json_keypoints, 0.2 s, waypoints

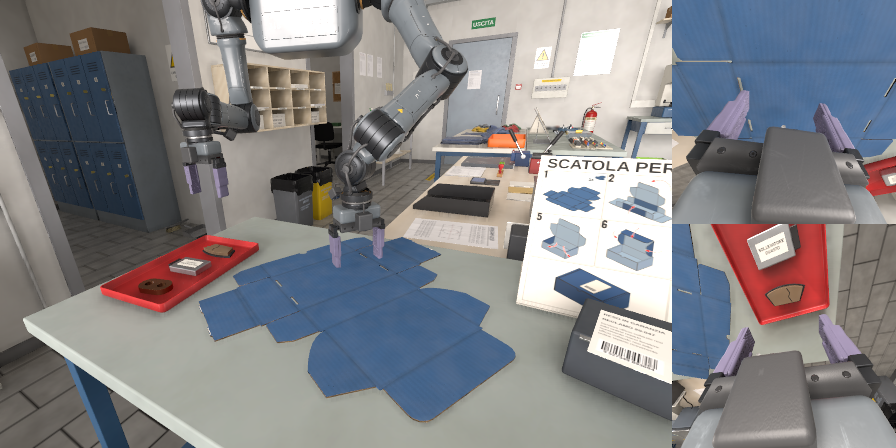R 369 -192 184, 0 1 -100, -32 -95 -1, 94. L 438 202 50, 0 0 -100, 53 -85 0, 94. Base. Camera 1099 292 377, -92 -19 -35, -19 98 -4
{"right": {"points": [368.8, -192.8, 303.9, 387.3, -138.1, 184.2, 350.8, -246.1, 183.5]}, "left": {"points": [438.3, 201.9, 170.3, 468.8, 154.0, 50.2, 408.0, 250.4, 50.4]}, "base": [0.0, 0.0, 0.000]}

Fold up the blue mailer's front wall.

{"right": {"points": [353.4, -214.5, 303.9, 369.9, -159.5, 184.1, 337.1, -268.7, 183.7]}, "left": {"points": [438.6, 176.0, 170.3, 470.8, 129.1, 50.3, 406.6, 223.3, 50.4]}, "base": [7.4, 6.5, 0.036]}
